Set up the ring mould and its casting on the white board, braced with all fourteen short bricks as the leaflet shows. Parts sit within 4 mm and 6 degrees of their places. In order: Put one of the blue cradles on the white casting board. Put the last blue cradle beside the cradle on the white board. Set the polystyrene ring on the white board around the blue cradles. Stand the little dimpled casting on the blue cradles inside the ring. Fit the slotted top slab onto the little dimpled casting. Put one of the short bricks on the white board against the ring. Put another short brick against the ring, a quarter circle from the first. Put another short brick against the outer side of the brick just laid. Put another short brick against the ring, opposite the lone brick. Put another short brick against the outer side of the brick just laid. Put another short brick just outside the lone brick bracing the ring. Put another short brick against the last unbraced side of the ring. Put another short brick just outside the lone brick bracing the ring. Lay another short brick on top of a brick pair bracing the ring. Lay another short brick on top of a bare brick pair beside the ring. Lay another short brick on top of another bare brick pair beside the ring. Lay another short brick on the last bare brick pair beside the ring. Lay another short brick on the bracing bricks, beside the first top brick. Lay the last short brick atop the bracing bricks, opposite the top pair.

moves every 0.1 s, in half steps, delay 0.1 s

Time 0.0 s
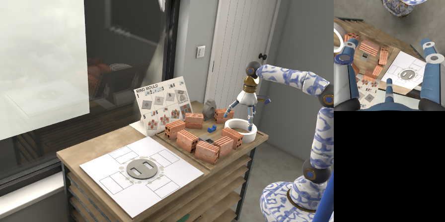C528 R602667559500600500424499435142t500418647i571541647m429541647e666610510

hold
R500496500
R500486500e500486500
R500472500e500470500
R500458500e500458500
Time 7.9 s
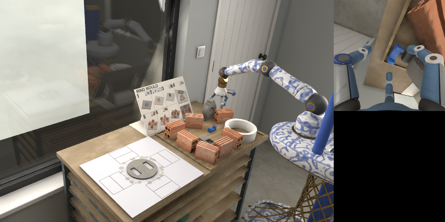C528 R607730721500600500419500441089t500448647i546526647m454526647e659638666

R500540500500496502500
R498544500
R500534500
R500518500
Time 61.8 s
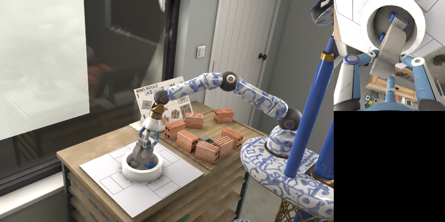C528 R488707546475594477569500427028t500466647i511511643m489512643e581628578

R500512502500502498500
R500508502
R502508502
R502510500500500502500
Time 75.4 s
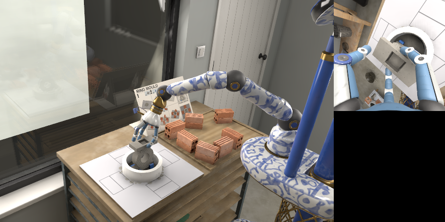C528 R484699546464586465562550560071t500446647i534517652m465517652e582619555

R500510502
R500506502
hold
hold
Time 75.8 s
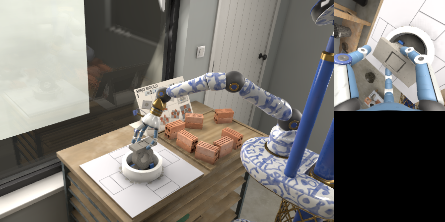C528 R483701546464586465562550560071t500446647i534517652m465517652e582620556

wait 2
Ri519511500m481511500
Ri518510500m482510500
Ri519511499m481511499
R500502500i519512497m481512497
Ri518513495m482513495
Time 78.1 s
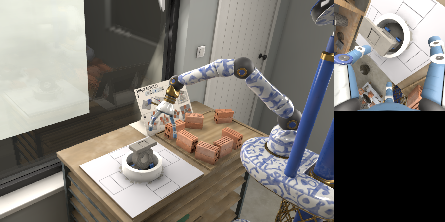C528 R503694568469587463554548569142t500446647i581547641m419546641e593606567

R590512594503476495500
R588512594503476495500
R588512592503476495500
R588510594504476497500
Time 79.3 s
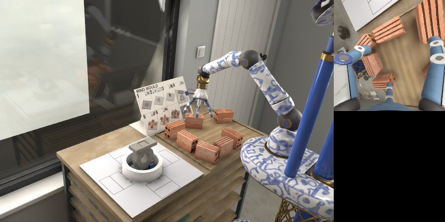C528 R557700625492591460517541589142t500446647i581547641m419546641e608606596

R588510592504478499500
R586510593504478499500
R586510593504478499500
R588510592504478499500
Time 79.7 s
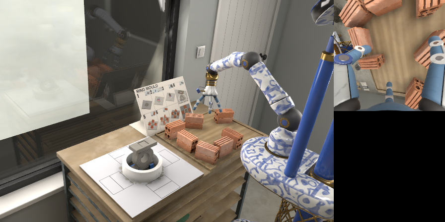C528 R578703647499592461500539592142t500446647i581547641m419546641e613611607

R588510592506478499500
R586512593506478499500
R586514591504478499500
R583518587504482499500
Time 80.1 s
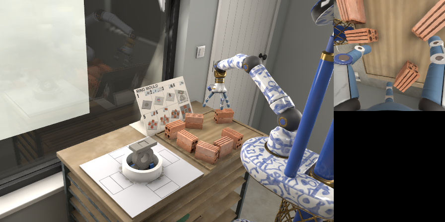C528 R596705667505593464485536592142t500446647i581547641m419546641e619620618

R575524581504488499500
R553528559502494500500
R529528535
R511518514
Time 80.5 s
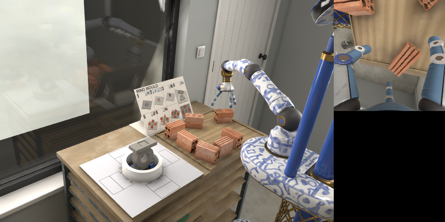C528 R611710684509594466476535591142t500446647i581547641m419546641e626634628

R503508504
hold
hold
hold
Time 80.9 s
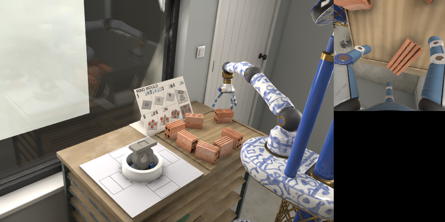C528 R613712686509594467476535591142t500446647i581547641m419546641e627637630

hold
R500524498
R501548496502500502500
R501554496
R500542498
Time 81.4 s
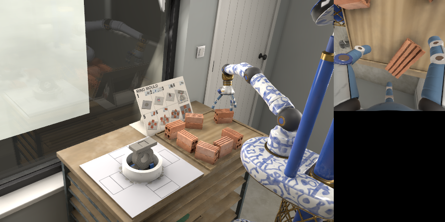C528 R613717685508594467476534591142t500446647i581547641m419546641e627638630

R500524500
hold
hold
hold
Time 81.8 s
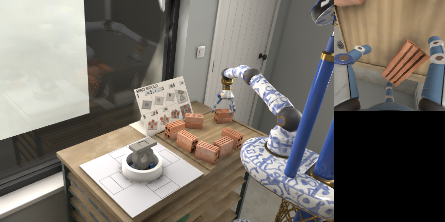C528 R613723685508594467476534591142t500446647i581547641m419546641e627640630

Ri495497503m506497503
Ri491495504m508496503
Ri482490508m518490508
Ri481489507m519489507
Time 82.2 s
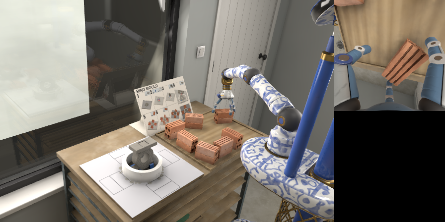C528 R613723685508594468476533591135t500446647i575543644m425543644e627639630

Ri481489506m519489506
Ri481489504m519489504
Ri480491504m520491504
Rm521494504
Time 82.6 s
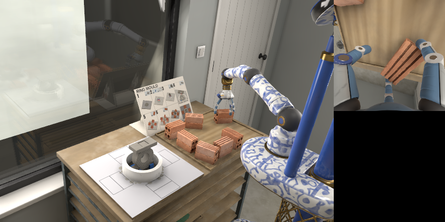C528 R613723685508594468476533591117t500446647i565533649m435533649e627639630

Ri481496503m521496503
hold
Rm520497503
Ri480497503
R500496500
R500484500
R500468498
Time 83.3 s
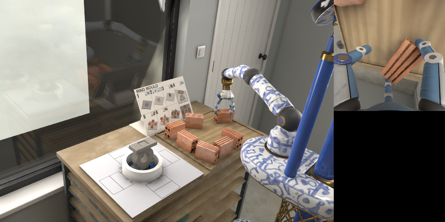C528 R613723685508594467476534591116t500446647i565532649m436532649e627639630

R497458496
R497456495
R497472496
hold
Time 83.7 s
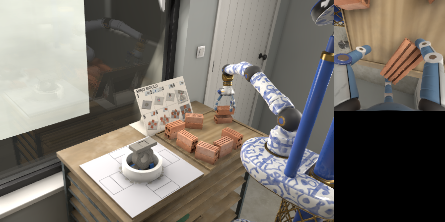C528 R613716685508594468476533591116t500446647i565532649m436532649e627635629

R500496500
hold
R499492496
R491472484500498500500e486472482
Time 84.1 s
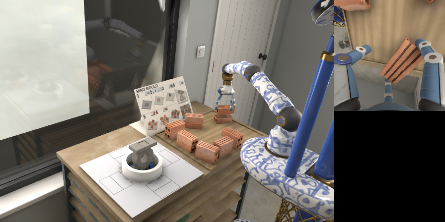C528 R613715684508594467476534591116t500446647i565532649m436532649e627634629

R479450467
R463444438502494500500
R450452412502492500500
R438470396500490500500
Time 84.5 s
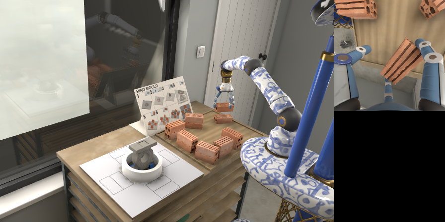C528 R607706675509594468474533591116t500446647i565532649m436532649e623624622

R435486391498490500500
R435498391498490500500
R435500391500490500500
R435500391500490500500
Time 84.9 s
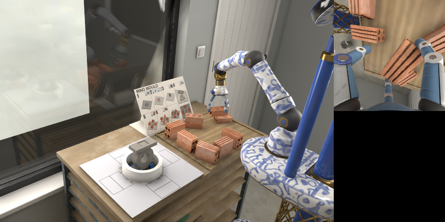C528 R594704652511594469467533589116t500446647i565532649m436532649e617609608

R435498391500490500500
R436498393498490500500
R436500393498490500500
R436500393498488500500
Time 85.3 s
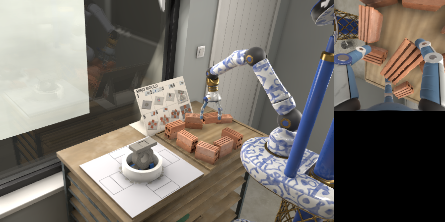C528 R581704629514594470461533586116t500446647i565532649m436532649e613601595

R438500392500490500500
R438500392500490500500
R436500393500490500500
R436500393500490500500
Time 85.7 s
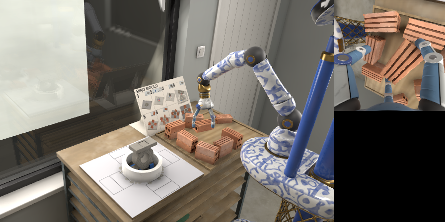C528 R569705609516594471456534583116t500446647i565532649m436532649e609598585

R436500393498490502500
R436500393498490502500
R436500393500490500500
R436500393500490500500
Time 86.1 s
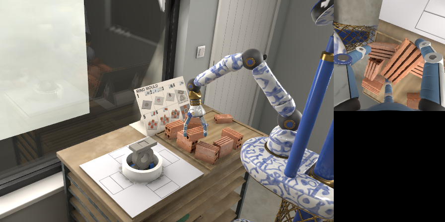C528 R554706583519594472449534579116t500446647i565532649m436532649e603599576

R436500393500490502500
R436502393500490502500e466522452
R436502393498490502500e463528450
R436500393498492502500
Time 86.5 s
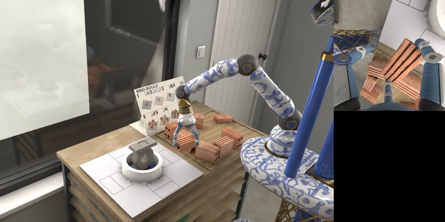C528 R541707560522594474443534575116t500446647i565532649m436532649e596603566

R436500393500492502500
R436502393500490502500
R436508395498490502500
R438522396498492502500
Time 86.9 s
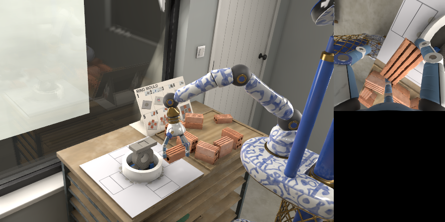C528 R527707537523594475438534570116t500446647i565532649m436532649e587612556

R442540404500494502500
R454564424500496502500
R467580449498498502500
R483572477
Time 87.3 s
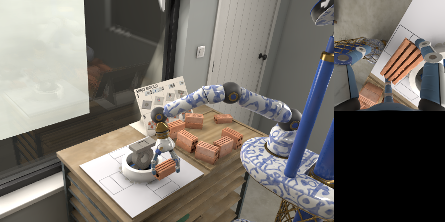C528 R517718519525594476435535568116t500446647i565532649m436532649e578629546

R493552493
R498526500
R500508502
hold
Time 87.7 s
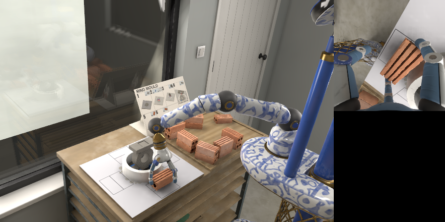C528 R515728516525594475435535567116t500446647i565532649m436532649e575639544

R500498502500500502500
hold
hold
hold
R494504509500500502500
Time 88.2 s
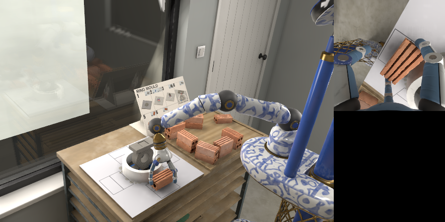C528 R515728517524594475435534567116t500446647i565532649m436532649e575638544

R487510517501500504500
R487510517
R490508510
R493508507
